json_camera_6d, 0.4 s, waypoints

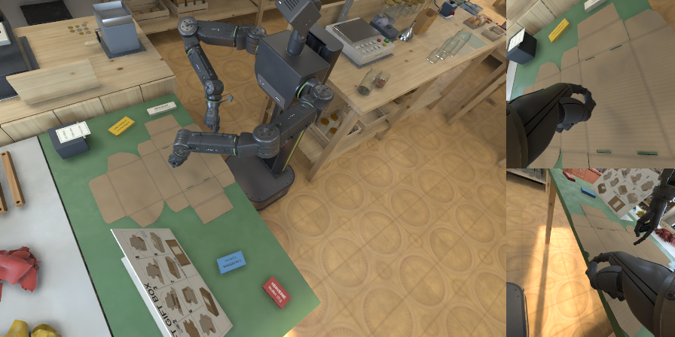R -180 -194 1273, 5 50 87, -25 85 -47, 0, tips 28 66 79, 24 92 102, 4 34 53, -8 32 49, -18 31 46. L -290 -11 1107, 19 66 73, 87 23 -44, 0, tips 28 -65 80, 24 -93 102, 4 -34 54, -8 -31 49, -19 -32 46. Base. Camera 1036, 16 -52 -84
{"right": {"position": [-0.180, -0.194, 1.273], "rotation": [0.968, 0.191, -0.165, -0.248, 0.847, -0.471], "gripper": 0.000, "thumb": [0.028, 0.066, 0.079], "index": [0.024, 0.092, 0.102], "middle": [0.004, 0.034, 0.053], "ring": [-0.008, 0.032, 0.049], "little": [-0.018, 0.031, 0.046]}, "left": {"position": [-0.290, -0.011, 1.107], "rotation": [0.453, -0.716, 0.531, 0.871, 0.227, -0.437], "gripper": 0.000, "thumb": [0.028, -0.065, 0.080], "index": [0.024, -0.093, 0.102], "middle": [0.004, -0.034, 0.054], "ring": [-0.008, -0.031, 0.049], "little": [-0.019, -0.032, 0.046]}, "base": [0.000, 0.000, 0.000]}

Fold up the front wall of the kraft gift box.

{"right": {"position": [-0.182, -0.191, 1.279], "rotation": [0.968, 0.191, -0.165, -0.248, 0.847, -0.470], "gripper": 0.000, "thumb": [0.028, 0.066, 0.079], "index": [0.024, 0.092, 0.102], "middle": [0.004, 0.034, 0.053], "ring": [-0.008, 0.032, 0.049], "little": [-0.018, 0.031, 0.046]}, "left": {"position": [-0.293, -0.004, 1.117], "rotation": [0.456, -0.715, 0.530, 0.869, 0.229, -0.439], "gripper": 0.000, "thumb": [0.028, -0.065, 0.080], "index": [0.024, -0.092, 0.102], "middle": [0.005, -0.033, 0.054], "ring": [-0.008, -0.031, 0.049], "little": [-0.018, -0.031, 0.047]}, "base": [0.000, 0.000, 0.000]}
